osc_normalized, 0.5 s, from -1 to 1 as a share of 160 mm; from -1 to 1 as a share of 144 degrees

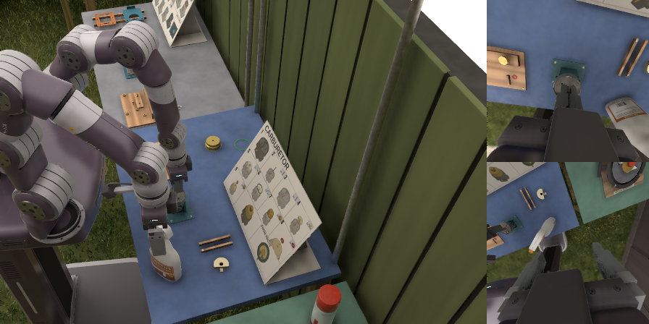R 301 -284 358, 0 0 -100, 0 -100 0, 94. L 340 36 110, -1 -1 -100, 19 -98 1, 6. Base. Camera 376 -925 1292, 11 66 -75, 99 -13 3

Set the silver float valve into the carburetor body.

[0.000, 0.000, 0.000, 0.000, 0.000, 0.000, -1.00, 0.000, 0.000, 0.000, 0.000, 0.000, 0.000, 0.65, 0.000, 0.000, 0.000]
